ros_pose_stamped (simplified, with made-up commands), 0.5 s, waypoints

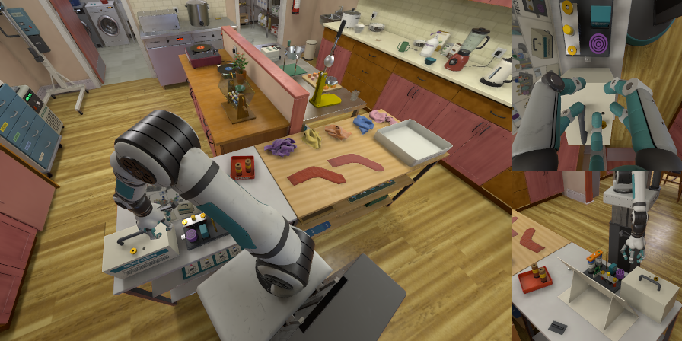R 510 253 245, 0 -1 -100, -37 93 -1, 52, tips 0 -41 147, 29 -9 147, 18 25 147, -18 25 147, -29 -9 147. Base. Camera 3 141 1018, 50 -40 -77, -62 -79 0
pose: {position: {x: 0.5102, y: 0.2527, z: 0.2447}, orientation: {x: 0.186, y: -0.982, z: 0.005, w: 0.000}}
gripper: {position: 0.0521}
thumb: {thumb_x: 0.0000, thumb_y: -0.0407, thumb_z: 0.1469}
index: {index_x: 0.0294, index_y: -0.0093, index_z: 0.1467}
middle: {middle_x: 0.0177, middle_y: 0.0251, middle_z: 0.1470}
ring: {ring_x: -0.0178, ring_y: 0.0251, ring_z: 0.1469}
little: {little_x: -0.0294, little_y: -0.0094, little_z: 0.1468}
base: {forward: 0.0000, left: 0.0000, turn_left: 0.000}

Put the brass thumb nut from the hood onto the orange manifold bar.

pose: {position: {x: 0.5223, y: 0.3448, z: 0.2431}, orientation: {x: 0.299, y: -0.954, z: 0.002, w: 0.001}}
gripper: {position: 0.0363}
thumb: {thumb_x: 0.0000, thumb_y: -0.0290, thumb_z: 0.1470}
index: {index_x: 0.0246, index_y: -0.0085, index_z: 0.1468}
middle: {middle_x: 0.0151, middle_y: 0.0209, middle_z: 0.1471}
ring: {ring_x: -0.0151, ring_y: 0.0209, ring_z: 0.1470}
little: {little_x: -0.0246, little_y: -0.0085, little_z: 0.1468}
